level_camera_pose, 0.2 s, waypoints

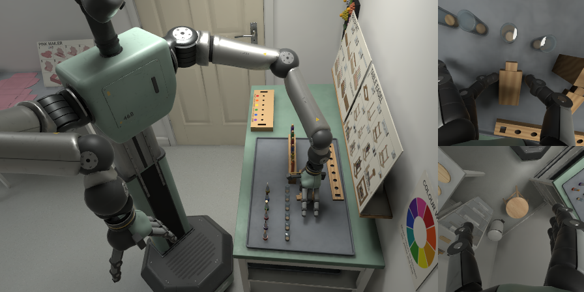R -266 691 360, 0 100 0, 72 0 70, 126, tips 0 -75 145, 23 74 147, 0 74 147, -23 74 147. L 208 1086 774, -17 98 -2, -3 2 100, 43, tips 0 33 144, 23 -101 131, 0 -28 146, -23 -102 130. Base. Camera 1114, -9 70 71, 99 12 0
R434673340500600500572500570126t500500500i500500500m500500500r500500500 L552771444483598498497502600043t500500500i500500500m500500500r500500500 B500500500

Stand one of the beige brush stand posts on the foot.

L552773443483599497497502600048t500502500i500498499m500497501r500499499
